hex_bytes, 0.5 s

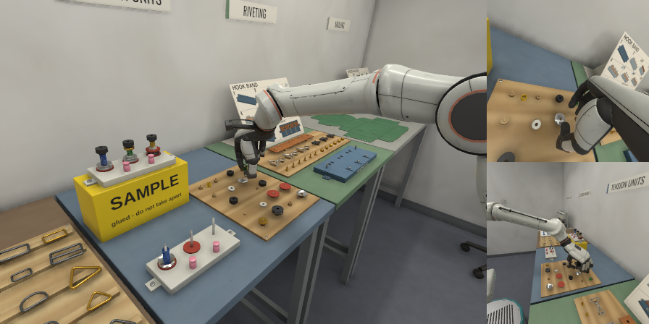R 23 406 789, 0 100 0, -31 0 95, 24, tips 24 35 155, 24 99 157, 9 62 105, -14 57 94, -30 55 85. Camera 441, 2 42 91, 100 -5 0

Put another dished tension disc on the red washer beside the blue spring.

82B80096B800800800D2F800800800800800800800800800800800800800800800
